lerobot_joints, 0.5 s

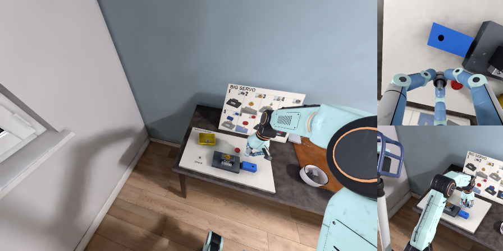R joints -11 29 92 -3 48 -76, 506 107 71, 1 1 -100, 2 100 1, 18, tips 0 -16 147, 14 8 146, -16 9 146. Torso joints 165. Base. Camera 51 245 664, 60 30 -74, 45 -89 0
{"j1.pos": -11.5, "j2.pos": 29.1, "j3.pos": 91.7, "j4.pos": -2.6, "j5.pos": 48.0, "j6.pos": -76.1, "grip.pos": 13, "thumb_x.pos": 0.0, "thumb_y.pos": -16.3, "thumb_z.pos": 146.6, "index_x.pos": 13.9, "index_y.pos": 8.4, "index_z.pos": 146.1, "middle_x.pos": -15.8, "middle_y.pos": 9.4, "middle_z.pos": 146.4, "t1.pos": 164.7, "forward.pos": 0.0, "left.pos": 0.0, "turn_left.pos": 0.0}

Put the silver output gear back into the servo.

{"j1.pos": -21.8, "j2.pos": 18.4, "j3.pos": 100.3, "j4.pos": -4.7, "j5.pos": 51.0, "j6.pos": -74.6, "grip.pos": 2, "thumb_x.pos": 0.0, "thumb_y.pos": -6.8, "thumb_z.pos": 142.6, "index_x.pos": 3.4, "index_y.pos": 1.4, "index_z.pos": 140.1, "middle_x.pos": -3.3, "middle_y.pos": 2.4, "middle_z.pos": 140.4, "t1.pos": 164.7, "forward.pos": 0.0, "left.pos": -0.2, "turn_left.pos": 0.0}
